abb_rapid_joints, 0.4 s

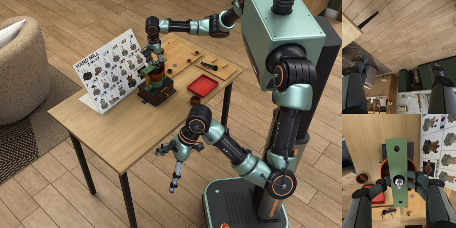R joints 11 36 83 35 -94 44, 467 -473 207, 1 -1 -100, 66 -75 2, 30, tips 0 -24 145, 12 23 147, -12 23 146. L joints 7 36 133 31 -108 -58, 470 333 411, 44 8 -89, -18 98 0, 126, tips 0 75 145, 12 -74 147, -12 -74 147. Torso joints 920. Base. Camera 498 997 1382, -5 -68 -73, -100 10 -2
T_ROB_R: MoveAbsJ [10.7,36.3,82.5,35.1,-93.8,44.1], vmax, fine, tool0;
T_ROB_R: g_MoveTo 29.8;
T_ROB_R: Set_thumb [0.0,-23.8,144.9];
T_ROB_R: Set_index [11.5,23.0,146.5];
T_ROB_R: Set_middle [-11.5,23.2,146.1];
T_ROB_L: MoveAbsJ [7.2,35.9,132.6,30.6,-107.8,-57.9], vmax, fine, tool0;
T_ROB_L: g_MoveTo 126.1;
T_ROB_L: Set_thumb [0.0,75.1,145.4];
T_ROB_L: Set_index [11.5,-74.1,146.5];
T_ROB_L: Set_middle [-11.5,-74.1,146.5];
Set_torso [919.7];
Set_base [0.0,0.0,0.0];

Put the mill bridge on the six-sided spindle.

T_ROB_R: MoveAbsJ [10.7,35.9,82.0,34.6,-93.3,43.8], vmax, fine, tool0;
T_ROB_R: g_MoveTo 14.8;
T_ROB_R: Set_thumb [0.0,1.8,133.9];
T_ROB_R: Set_index [11.5,1.0,138.6];
T_ROB_R: Set_middle [-11.5,2.8,138.8];
T_ROB_L: MoveAbsJ [7.1,36.0,132.6,30.6,-107.7,-57.9], vmax, fine, tool0;
